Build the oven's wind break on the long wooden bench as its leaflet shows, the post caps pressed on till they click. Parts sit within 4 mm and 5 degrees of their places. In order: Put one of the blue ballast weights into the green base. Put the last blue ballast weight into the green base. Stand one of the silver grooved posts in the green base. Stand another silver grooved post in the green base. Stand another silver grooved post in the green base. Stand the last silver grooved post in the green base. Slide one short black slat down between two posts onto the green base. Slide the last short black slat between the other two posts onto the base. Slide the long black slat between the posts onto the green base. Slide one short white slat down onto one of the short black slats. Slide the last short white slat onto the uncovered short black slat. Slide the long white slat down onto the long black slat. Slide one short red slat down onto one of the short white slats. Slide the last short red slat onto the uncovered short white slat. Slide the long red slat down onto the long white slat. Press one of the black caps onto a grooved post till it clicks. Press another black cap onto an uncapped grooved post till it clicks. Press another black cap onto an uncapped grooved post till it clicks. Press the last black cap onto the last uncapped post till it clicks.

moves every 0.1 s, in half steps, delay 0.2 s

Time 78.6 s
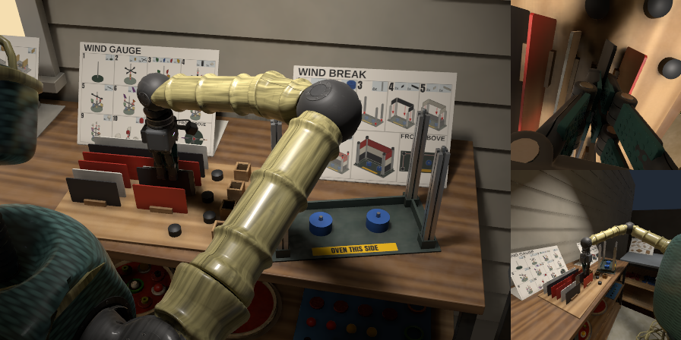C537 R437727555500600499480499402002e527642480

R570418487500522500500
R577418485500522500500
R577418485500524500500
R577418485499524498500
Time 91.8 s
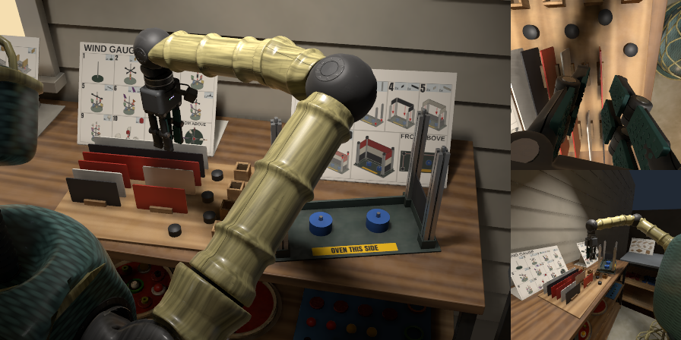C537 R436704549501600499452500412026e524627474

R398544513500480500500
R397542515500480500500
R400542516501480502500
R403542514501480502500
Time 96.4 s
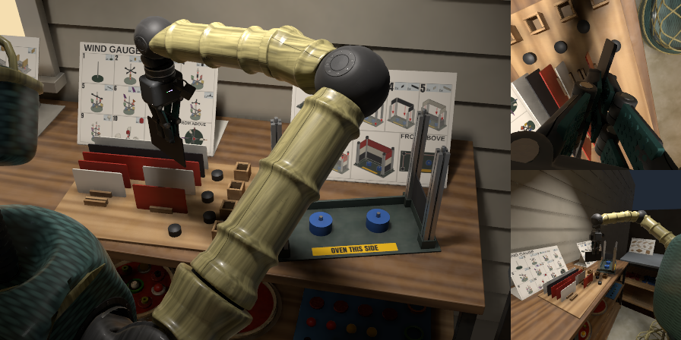C537 R448689539499600499421499438002e535617456

R596456475500530500500
R596456475500530500500
R595456473499530498500
R596454475499530498500
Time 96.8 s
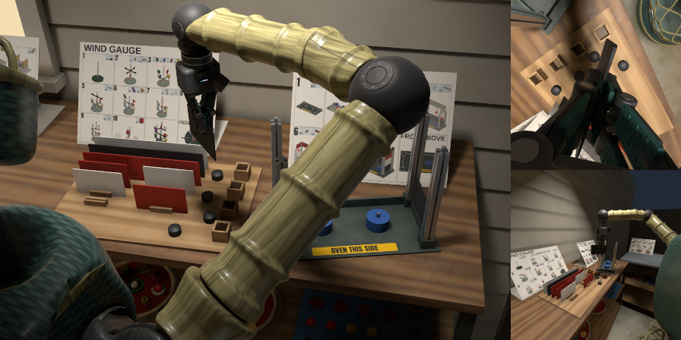C537 R472679532499600500408499460002e546614440

R596454475499530498500
R598454473500530500500
R595458473500530500500
R581464477499526498500e526506449
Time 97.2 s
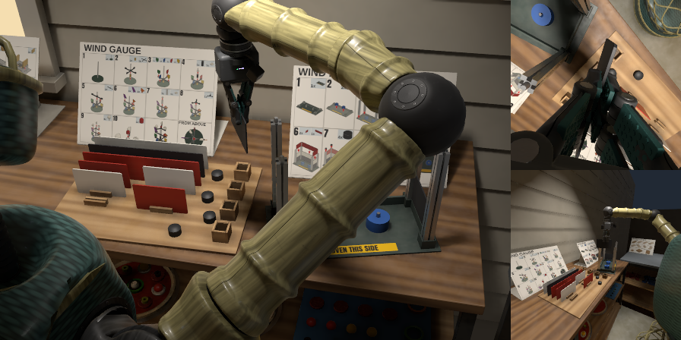C537 R493669526499600500402499481002e553613424

R565474483499522498500e519506463
R542498491499514498500
R519516497
R504514499
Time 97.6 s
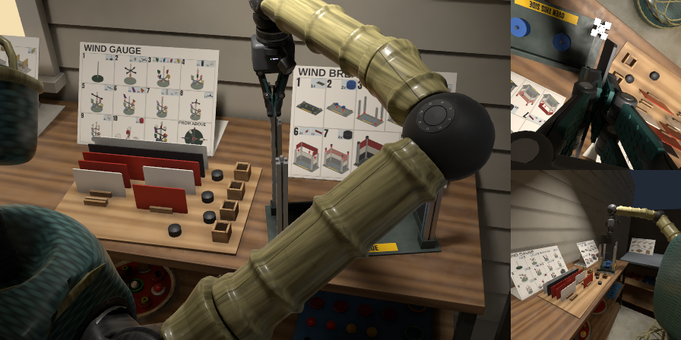C537 R505666523499600499400499495002e558615415

R498504501
hold
hold
hold
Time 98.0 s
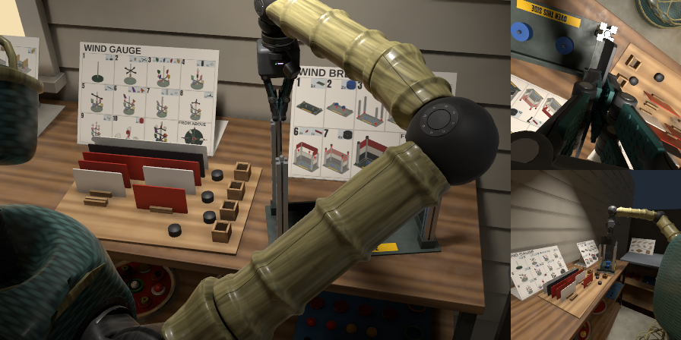C537 R505667523499600499400499495002e559615415

R500504500
R500508500
R500510500
R498510501
R498510501
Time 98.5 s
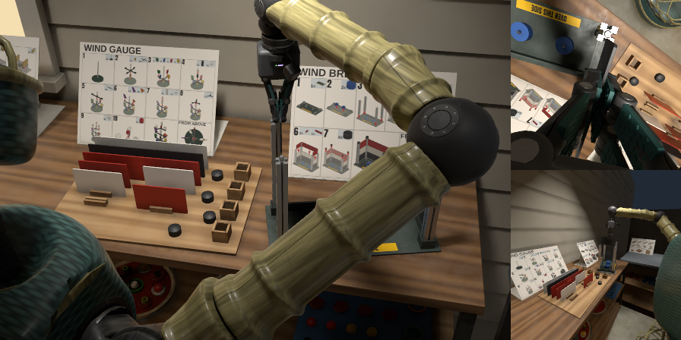C537 R505669523499600499400499495002e559616415

R500510500
R500510500
R499510498
R497510499
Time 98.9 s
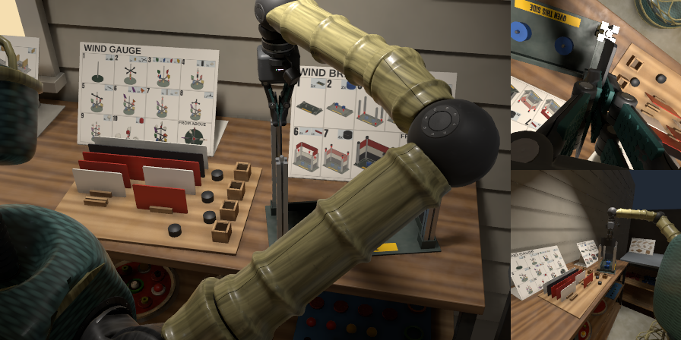C537 R506672523499600499400499495002e559616415

R498508501
R498504501
hold
hold
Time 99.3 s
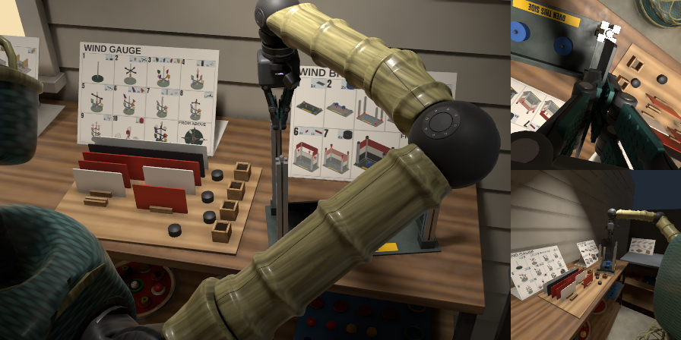C537 R505673523499600499400499495002e560617415

R499512498
R500530500
R500550500
R500564500
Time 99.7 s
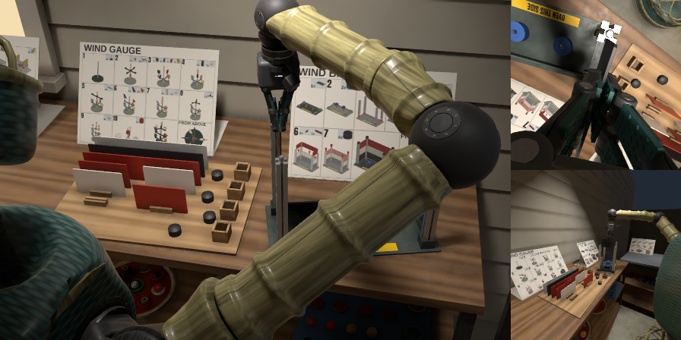C537 R505676523500600499400500495002e560618415

R500574500
R500574500
R499574498
R499574498
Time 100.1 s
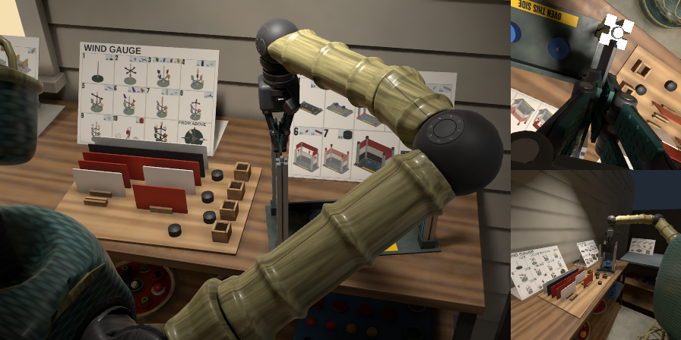C537 R505691523499600499400499495002e563623417

R498572501e513532513
R498572501
R500572500
R499572498
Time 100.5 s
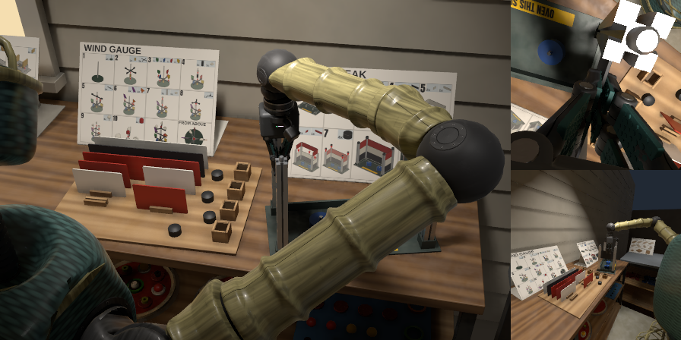C537 R505710523499600499400499495002e565629420

R499566498
R498558501
R500546500
R499536498
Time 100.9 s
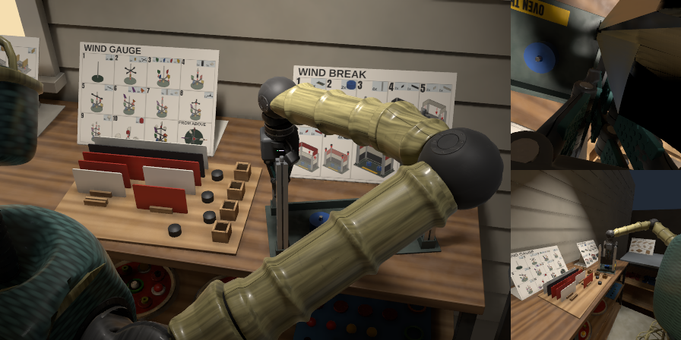C537 R505722523500600499400499495002e566634423

R499530498
R498530501
R500528500
R500524500
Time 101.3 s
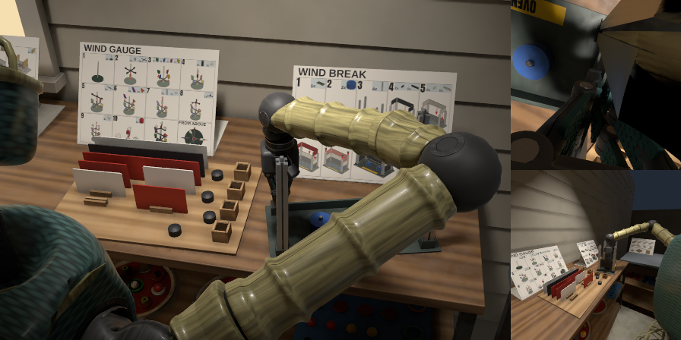C537 R505730523499600500400499495002e567636425

R500514500
hold
hold
hold
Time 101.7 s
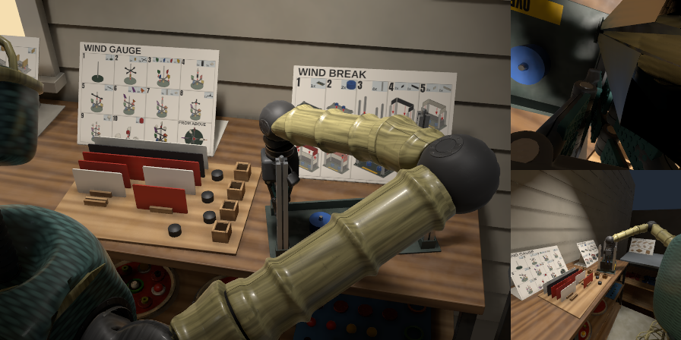C537 R505733523499600499400499495002e567638426

R499498498500500500510
hold
hold
hold
hold
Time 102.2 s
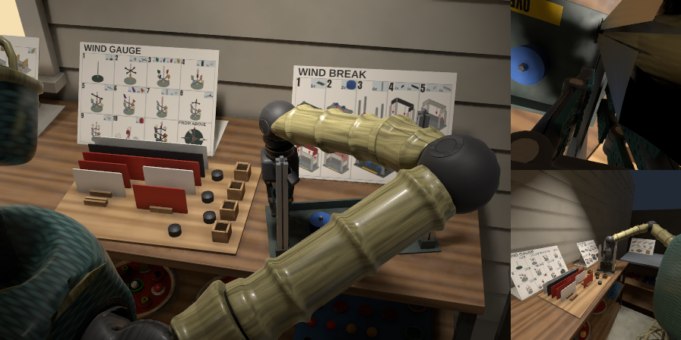C537 R505733522499600499400499495016e567638426

hold
R498486501
R498468501
R498438501
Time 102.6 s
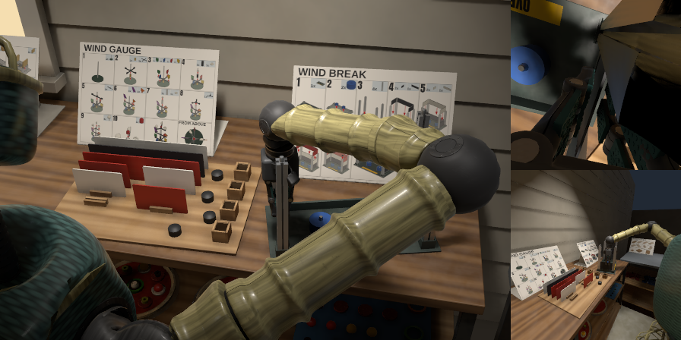C537 R505732522499600499400499495016e567637426

R500414500e496474479
R499396498e493468476
R497390499e490462478
R488388508500496500500e482458491
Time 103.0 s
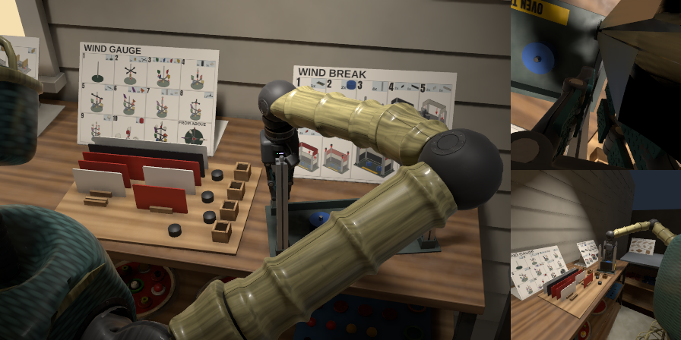C537 R505715523499600500400499495016e566632421

R475394517500490500510e474460508
R453410534499480498500
R436432548499470498500
R426466554500466500500
